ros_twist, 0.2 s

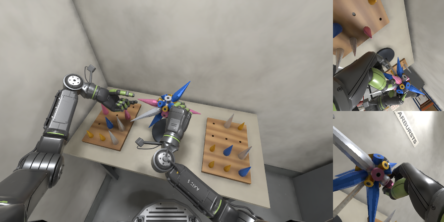R 467 -62 947, 75 -41 -52, 53 -8 84, 10, tips 16 31 124, 15 68 125, 7 45 63, -10 43 56, -22 42 51. L 530 143 947, -8 -100 4, -15 6 99, 21, tips 15 -22 124, 15 -72 125, 6 -44 74, -10 -40 66, -21 -39 60. Base. Head 0 52. Camera 98 2 1417, 61 0 -79, 0 -100 0

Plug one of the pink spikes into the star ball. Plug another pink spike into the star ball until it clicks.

right_twist: {linear: {x: 0.000, y: 0.000, z: 0.000}, angular: {x: 0.00, y: 0.00, z: 0.00}}
right_gripper: {position: 0.013}
right_thumb: {thumb_x: -0.003, thumb_y: -0.048, thumb_z: 0.010}
right_index: {index_x: -0.003, index_y: 0.047, index_z: 0.008}
right_middle: {middle_x: 0.000, middle_y: 0.000, middle_z: 0.000}
right_ring: {ring_x: 0.000, ring_y: 0.000, ring_z: 0.000}
right_little: {little_x: 0.000, little_y: 0.000, little_z: 0.000}
left_twist: {linear: {x: 0.000, y: 0.000, z: 0.000}, angular: {x: 0.00, y: 0.00, z: 0.00}}
left_gripper: {position: 0.020}
left_thumb: {thumb_x: 0.000, thumb_y: 0.000, thumb_z: 0.000}
left_index: {index_x: 0.000, index_y: 0.000, index_z: 0.000}
left_middle: {middle_x: 0.000, middle_y: 0.000, middle_z: 0.000}
left_ring: {ring_x: 0.000, ring_y: 0.000, ring_z: 0.000}
left_little: {little_x: 0.000, little_y: 0.000, little_z: 0.000}
cmd_vel: {linear: {x: 0.000, y: 0.000}, angular: {z: 0.00}}
head: {pan: 0.00, tilt: 0.00}
